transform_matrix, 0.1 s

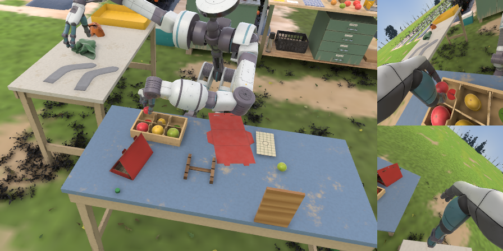R 643 -560 419, 0 0 -100, 100 0 0, 119, tips 21 -14 152, 30 130 154, 6 130 155. L 660 -167 117, -3 -3 -100, 56 83 -4, 20, tips 22 -31 153, 22 -87 154, 9 -55 79. Base. Camera 1735 455 1074, -71 -25 -65, -38 92 6
right matrix: 0.000 1.000 -0.003 0.643 1.000 0.000 0.000 -0.560 0.000 -0.003 -1.000 0.419; gripper: 0.119; thumb: 0.021 -0.014 0.152; index: 0.030 0.130 0.154; middle: 0.006 0.130 0.155
left matrix: -0.826 0.563 -0.033 0.660 0.564 0.825 -0.028 -0.167 0.011 -0.042 -0.999 0.117; gripper: 0.020; thumb: 0.022 -0.031 0.153; index: 0.022 -0.087 0.154; middle: 0.009 -0.055 0.079
base: 0.000 0.000 0.000

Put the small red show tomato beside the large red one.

right matrix: 0.000 1.000 -0.002 0.643 1.000 0.000 0.000 -0.559 0.000 -0.002 -1.000 0.419
left matrix: -0.824 0.567 -0.027 0.656 0.567 0.823 -0.035 -0.175 0.003 -0.044 -0.999 0.113; gripper: 0.004; thumb: 0.022 -0.040 0.151; index: 0.023 -0.079 0.153
